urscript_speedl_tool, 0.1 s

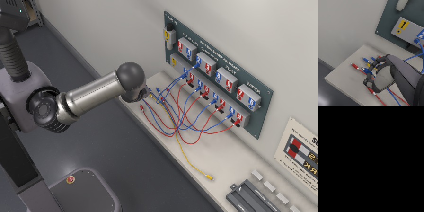R -135 1212 1056, -29 90 33, 80 3 61, 1, tips 14 29 90, 18 47 92, 6 38 53, -9 36 47. Base. Camera 1269, -3 77 63, 100 4 0

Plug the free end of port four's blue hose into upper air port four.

speedl(in_tool([0.013, -0.032, -0.083, -0.17, 0.09, 0.67]), a=5)
rq_move(255)
set_thumb([0.000, 0.000, 0.000])
set_index([0.000, 0.000, 0.000])
set_middle([0.000, 0.000, 0.000])
set_ring([0.000, 0.000, 0.000])
set_base([0.000, 0.000, 0.00])
